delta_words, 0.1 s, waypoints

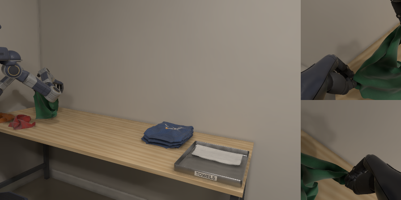R -773 385 2129, 8 98 17, 44 -19 88, 0, tips 15 40 125, 22 48 125, 4 50 126, -13 47 122, -28 49 109. L -983 385 2191, 9 98 16, -49 18 -85, 0, tips 15 -40 125, 21 -52 126, 4 -51 125, -13 -47 122, -27 -49 110. Base. Camera 607, 1 19 98, 100 -5 0

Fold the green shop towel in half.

R left 3 up 22 near 7 tipaway 1 tipright 1t501512496i499493498m501494497r500500500l500500500 L up 22 away 5 tipaway 2 tipright 1t502486495i499510497m500502499r500499500l500500500 B500500500
